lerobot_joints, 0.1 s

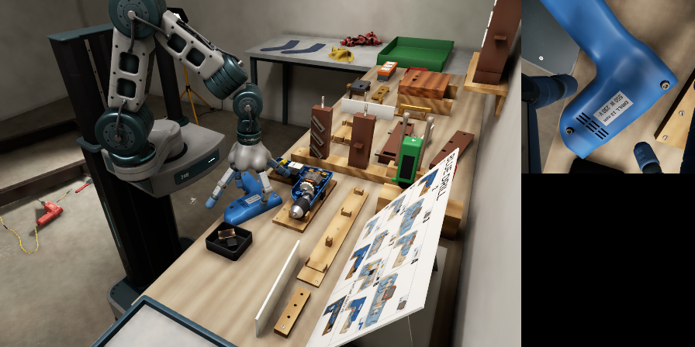R joints 57 -97 11 130 1 40 56, 373 43 54, -1 -2 -100, 96 -28 0, 91, tips 0 -55 158, 124 0 138, 0 55 158, -124 0 138. Torso joints 575. Base. Camera 884 -537 624, -53 65 -55, 79 62 -3
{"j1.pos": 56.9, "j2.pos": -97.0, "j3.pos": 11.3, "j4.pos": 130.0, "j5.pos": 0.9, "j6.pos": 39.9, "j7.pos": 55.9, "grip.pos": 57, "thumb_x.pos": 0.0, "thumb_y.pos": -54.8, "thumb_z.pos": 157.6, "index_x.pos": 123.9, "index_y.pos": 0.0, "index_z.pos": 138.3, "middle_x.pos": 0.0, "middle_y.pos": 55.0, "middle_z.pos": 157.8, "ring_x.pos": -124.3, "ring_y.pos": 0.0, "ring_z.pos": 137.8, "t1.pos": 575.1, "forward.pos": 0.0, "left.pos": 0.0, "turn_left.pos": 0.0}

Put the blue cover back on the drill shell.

{"j1.pos": 56.6, "j2.pos": -96.9, "j3.pos": 14.5, "j4.pos": 131.0, "j5.pos": 0.9, "j6.pos": 35.7, "j7.pos": 56.2, "grip.pos": 51, "thumb_x.pos": 0.0, "thumb_y.pos": -49.9, "thumb_z.pos": 157.6, "index_x.pos": 123.7, "index_y.pos": 0.0, "index_z.pos": 138.7, "middle_x.pos": 0.0, "middle_y.pos": 50.1, "middle_z.pos": 157.8, "ring_x.pos": -124.5, "ring_y.pos": 0.0, "ring_z.pos": 137.3, "t1.pos": 575.1, "forward.pos": 0.0, "left.pos": 0.0, "turn_left.pos": 0.0}
